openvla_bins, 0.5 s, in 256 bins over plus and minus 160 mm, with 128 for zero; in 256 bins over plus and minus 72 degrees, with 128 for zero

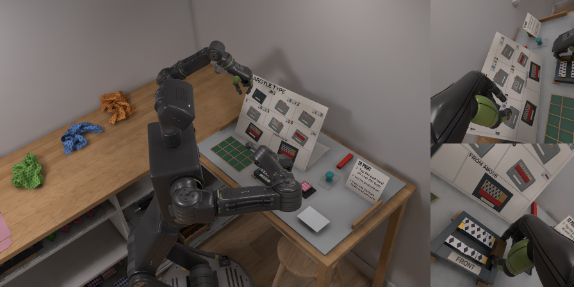R 275 130 1855, 12 74 67, 76 -50 41, 18, tips 15 24 124, 15 69 125, 7 45 63, -10 43 56, -22 41 51. L 124 -223 1888, 10 73 67, -99 -1 16, 5, tips 15 -32 125, 16 -62 125, 7 -44 74, -10 -40 66, -21 -38 59. Base. Camera 1438, -11 -73 -67

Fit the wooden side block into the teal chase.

127 129 132 128 128 128 8 128 128 128 128 128 128 128 128 128 128 128 128 128 128 128 128 128 128 128 128 128 13 128 128 128 128 128 128 128 128 128 128 128 128 128 128 128 128 128 128
